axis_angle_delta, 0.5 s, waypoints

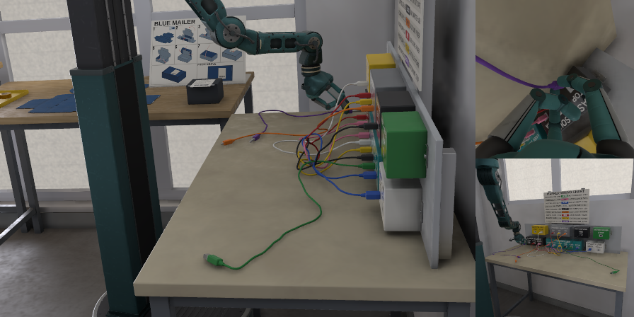R 526 285 39, 65 11 -75, 74 13 66, 21, tips 0 29 105, 12 7 149, -12 7 150. Base. Camera 868 -1564 554, -34 88 -33, 94 33 -7

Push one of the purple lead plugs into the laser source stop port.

position: 0.8 -0.7 0.3; rotation: 0.01 -0.02 1.00 0.5; gripper: 0.7; thumb: 0.0 0.0 0.0; index: -1.8 -1.0 -1.2; middle: 1.8 -1.0 -1.2
base: 0.0 0.0 0.0
